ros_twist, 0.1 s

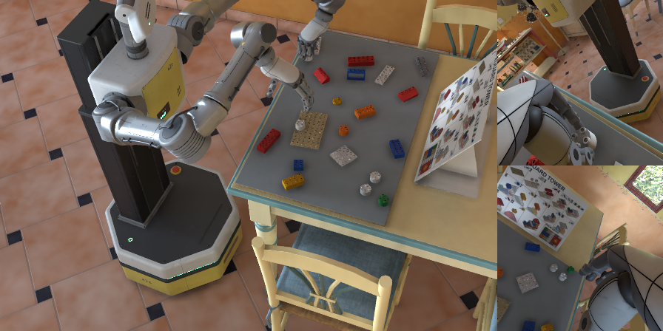R 562 -1 325, 0 0 -100, 100 0 0, 104, tips 9 -10 133, 25 112 135, 7 113 135, -11 113 131. L 431 481 48, 0 0 -100, 40 92 0, 14, tips 15 -29 134, 16 -71 135, 7 -47 74, -11 -44 66. Base. Camera 1070 -1174 1608, -31 55 -78, 91 41 -7

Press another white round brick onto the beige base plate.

right_twist: {linear: {x: 0.000, y: 0.000, z: 0.000}, angular: {x: 0.00, y: 0.00, z: 0.00}}
right_gripper: {position: 0.104}
right_thumb: {thumb_x: 0.000, thumb_y: 0.000, thumb_z: 0.000}
right_index: {index_x: 0.000, index_y: 0.000, index_z: 0.000}
right_middle: {middle_x: 0.000, middle_y: 0.000, middle_z: 0.000}
right_ring: {ring_x: 0.000, ring_y: 0.000, ring_z: 0.000}
left_twist: {linear: {x: 0.002, y: -0.005, z: 0.116}, angular: {x: 0.00, y: 0.00, z: 0.00}}
left_gripper: {position: 0.000}
left_thumb: {thumb_x: 0.000, thumb_y: 0.000, thumb_z: 0.000}
left_index: {index_x: 0.000, index_y: 0.000, index_z: 0.000}
left_middle: {middle_x: 0.000, middle_y: 0.000, middle_z: 0.000}
left_ring: {ring_x: 0.000, ring_y: 0.000, ring_z: -0.010}
cmd_vel: {linear: {x: 0.000, y: 0.000}, angular: {z: 0.00}}
